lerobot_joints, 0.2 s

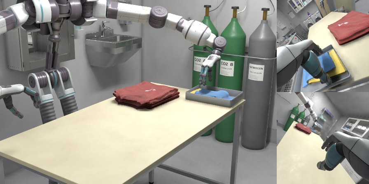R joints 45 77 -42 67 153 -79 -103, 577 -609 183, 18 47 -87, 30 81 50, 60, tips 21 18 153, 30 98 155, 6 98 155. L joints 97 48 -119 34 -21 79 68, 747 578 104, 0 -7 -100, -17 98 -7, 112, tips 21 8 153, 30 -124 155, 6 -124 155. Torso joints 531. Base. Camera 2035 -1506 764, -64 71 -29, 74 67 0
{"right_j1.pos": 44.5, "right_j2.pos": 77.1, "right_j3.pos": -42.4, "right_j4.pos": 67.1, "right_j5.pos": 153.1, "right_j6.pos": -78.6, "right_j7.pos": -102.6, "right_grip.pos": 50, "right_thumb_x.pos": 21.0, "right_thumb_y.pos": 17.7, "right_thumb_z.pos": 153.3, "right_index_x.pos": 30.1, "right_index_y.pos": 97.8, "right_index_z.pos": 154.5, "right_middle_x.pos": 5.7, "right_middle_y.pos": 98.1, "right_middle_z.pos": 154.6, "left_j1.pos": 97.1, "left_j2.pos": 48.3, "left_j3.pos": -119.4, "left_j4.pos": 33.7, "left_j5.pos": -21.0, "left_j6.pos": 79.0, "left_j7.pos": 68.1, "left_grip.pos": 94, "left_thumb_x.pos": 21.5, "left_thumb_y.pos": 8.4, "left_thumb_z.pos": 153.1, "left_index_x.pos": 29.8, "left_index_y.pos": -123.9, "left_index_z.pos": 154.9, "left_middle_x.pos": 5.5, "left_middle_y.pos": -123.8, "left_middle_z.pos": 154.9, "t1.pos": 530.5, "forward.pos": 0.0, "left.pos": 0.0, "turn_left.pos": 0.0}

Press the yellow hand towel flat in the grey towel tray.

{"right_j1.pos": 44.6, "right_j2.pos": 77.1, "right_j3.pos": -42.4, "right_j4.pos": 67.0, "right_j5.pos": 153.0, "right_j6.pos": -78.6, "right_j7.pos": -102.6, "right_grip.pos": 50, "right_thumb_x.pos": 21.2, "right_thumb_y.pos": 18.1, "right_thumb_z.pos": 153.3, "right_index_x.pos": 30.0, "right_index_y.pos": 98.0, "right_index_z.pos": 154.5, "right_middle_x.pos": 5.8, "right_middle_y.pos": 97.5, "right_middle_z.pos": 154.5, "left_j1.pos": 97.0, "left_j2.pos": 48.9, "left_j3.pos": -118.9, "left_j4.pos": 34.7, "left_j5.pos": -20.3, "left_j6.pos": 79.1, "left_j7.pos": 68.4, "left_grip.pos": 94, "left_thumb_x.pos": 21.1, "left_thumb_y.pos": 8.8, "left_thumb_z.pos": 153.6, "left_index_x.pos": 29.7, "left_index_y.pos": -123.9, "left_index_z.pos": 154.9, "left_middle_x.pos": 5.6, "left_middle_y.pos": -124.0, "left_middle_z.pos": 154.9, "t1.pos": 530.5, "forward.pos": 0.0, "left.pos": 0.1, "turn_left.pos": 0.0}
